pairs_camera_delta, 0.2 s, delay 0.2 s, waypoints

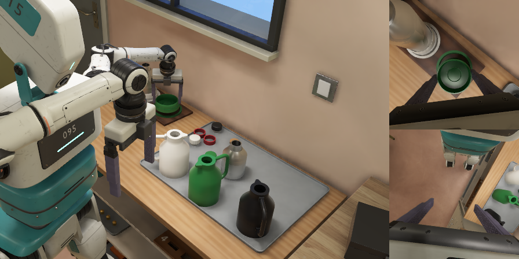R -145 104 1004, -5 81 58, 47 -49 73, 128. L -128 -136 1961, -6 70 72, 100 2 6, 105. Base. Camera 1107, 5 -81 -58

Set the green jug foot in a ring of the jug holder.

R: position x=+0 y=+0 z=+1 | L: position x=+1 y=+0 z=+19 grip=-8 | base forward=+0 left=+0 turn_left=+0.0
